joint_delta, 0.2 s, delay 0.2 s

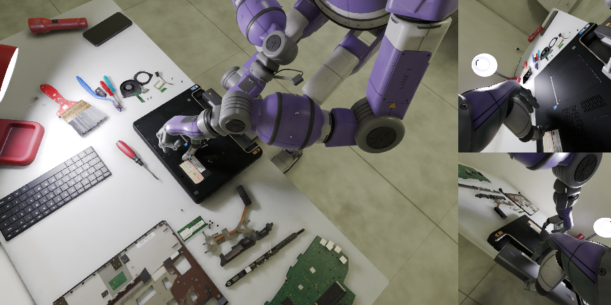R joints 27 20 -72 113 -48 -79 74, 272 14 26, 15 -4 -99, 99 4 15, 39, tips 15 19 124, 23 73 126, 6 73 125, -10 43 56. L joints 45 22 -45 105 16 -47 -28, 466 5 49, 41 10 -91, -35 93 -6, 36, tips 15 -21 124, 24 -72 125, 7 -72 125, -10 -40 66. Torso joints 228. Base. Camera 655 340 788, -35 -30 -89, -76 65 8

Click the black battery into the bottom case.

R508496509497512503491486t503542484i498480495m500481492r500500500 L500500500500500500500499t500500500i501500501r500500500 B500500500
